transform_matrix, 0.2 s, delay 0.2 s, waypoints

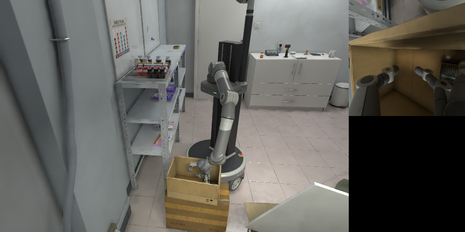R 498 240 476, 21 -60 -77, -50 62 -61, 40, tips 0 -32 176, 30 125 157, 0 31 178, -30 124 157. Base. Camera 1325 1140 1577, -53 -72 -46, -80 60 -3
matrix: -0.843 -0.495 0.210 0.498 -0.511 0.616 -0.599 0.240 0.168 -0.613 -0.772 0.476; gripper: 0.040; thumb: 0.000 -0.032 0.176; index: 0.030 0.125 0.157; middle: 0.000 0.031 0.178; ring: -0.030 0.124 0.157
base: 0.000 0.000 0.000

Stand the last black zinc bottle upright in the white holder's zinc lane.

matrix: -0.847 -0.487 0.212 0.527 -0.506 0.617 -0.603 0.218 0.163 -0.618 -0.769 0.474; gripper: 0.039; index: 0.030 0.123 0.158; ring: -0.030 0.126 0.155
base: 0.000 0.000 -0.001
